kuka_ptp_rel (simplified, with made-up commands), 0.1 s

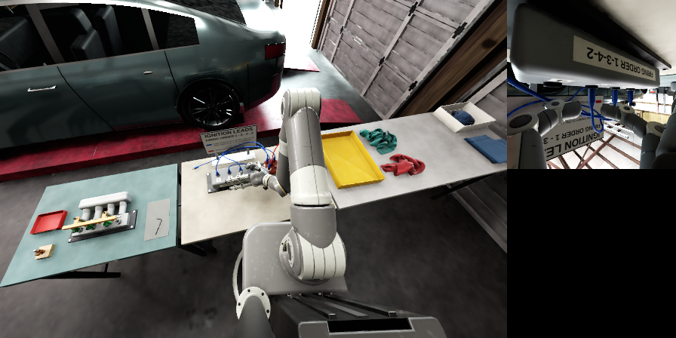R joints -1 62 0 133 -17 -91 -72, 529 198 829, 60 69 -40, -74 67 3, 27, tips 0 -27 159, 30 125 157, 0 24 160, -30 125 157. Torso joints 797. Base. Camera 9 155 1653, 54 -2 -84, -3 -100 0

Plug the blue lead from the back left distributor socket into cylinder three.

PTP_REL {A1 1.28, A2 -0.67, A3 -1.73, A4 0.87, A5 -4.28, A6 -0.83, A7 1.58}
GRIP(26.4)
